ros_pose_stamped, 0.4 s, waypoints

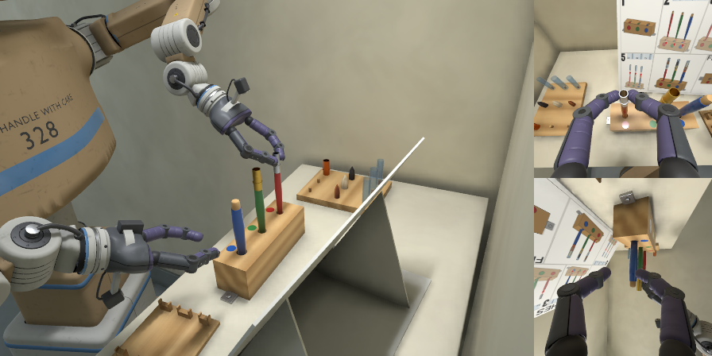R 401 -180 137, 68 61 -41, -67 74 0, 36, tips 0 -26 146, 0 26 147. L 499 23 192, 74 -32 -58, -40 -92 -1, 8, tips 0 14 146, 0 -11 147. Base. Camera 588 -657 509, -14 87 -47, 99 12 -7
right_pose: {position: {x: 0.4012, y: -0.1801, z: 0.1369}, orientation: {x: -0.299, y: 0.784, z: 0.196, w: 0.508}}
right_gripper: {position: 0.0356}
right_thumb: {thumb_x: 0.0000, thumb_y: -0.0261, thumb_z: 0.1463}
right_index: {index_x: 0.0000, index_y: 0.0260, index_z: 0.1466}
left_pose: {position: {x: 0.4992, y: 0.0225, z: 0.1916}, orientation: {x: 0.871, y: -0.184, z: 0.447, w: 0.091}}
left_gripper: {position: 0.0082}
left_thumb: {thumb_x: 0.0000, thumb_y: 0.0139, thumb_z: 0.1459}
left_index: {index_x: 0.0000, index_y: -0.0109, index_z: 0.1467}
base: {forward: 0.0000, left: 0.0000, turn_left: 0.000}

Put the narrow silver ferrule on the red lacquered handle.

right_pose: {position: {x: 0.4014, y: -0.1799, z: 0.1369}, orientation: {x: -0.299, y: 0.784, z: 0.196, w: 0.508}}
right_thumb: {thumb_x: 0.0000, thumb_y: -0.0261, thumb_z: 0.1464}
right_index: {index_x: 0.0000, index_y: 0.0262, index_z: 0.1466}
left_pose: {position: {x: 0.4974, y: 0.0218, z: 0.2106}, orientation: {x: 0.871, y: -0.184, z: 0.447, w: 0.091}}
left_gripper: {position: 0.0159}
left_thumb: {thumb_x: 0.0000, thumb_y: 0.0174, thumb_z: 0.1458}
left_index: {index_x: 0.0000, index_y: -0.0145, index_z: 0.1468}
